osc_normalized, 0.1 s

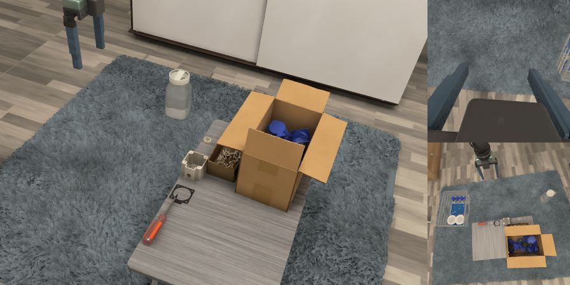R 334 -82 573, 2 1 -100, 0 -100 -1, 80. Camera 848 -829 1122, -21 72 -66, 93 35 9

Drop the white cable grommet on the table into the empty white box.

[0.077, 0.019, -0.017, 0.007, -0.059, -0.011, -1.00]
